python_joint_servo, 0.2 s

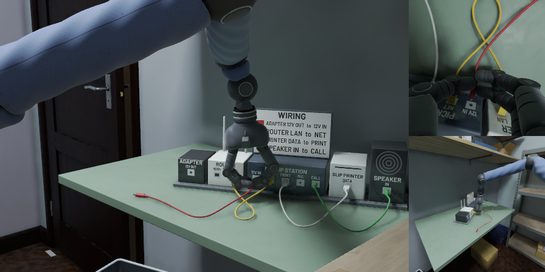R joints 122 36 -127 102 -67 15 19, 814 -260 41, 11 -3 -99, -69 72 -10, 0, tips 0 -13 158, 15 6 158, -15 9 160. Torso joints 542. Base. Camera -67 -1240 474, 58 78 -22, 80 -60 0
arm.servo_j([2.130, 0.630, -2.215, 1.787, -1.163, 0.254, 0.328])
arm.gripper.move(0.000)
arm.move_thumb(0.000, -0.013, 0.158)
arm.move_index(0.015, 0.006, 0.158)
arm.move_middle(-0.015, 0.009, 0.160)
torso.move(0.542)
base.move(0.000, 0.000, 0.000)

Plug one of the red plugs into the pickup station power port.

arm.servo_j([2.129, 0.619, -2.215, 1.784, -1.158, 0.241, 0.309])
arm.move_thumb(0.000, -0.010, 0.156)
arm.move_index(0.015, 0.005, 0.158)
arm.move_middle(-0.015, 0.005, 0.158)
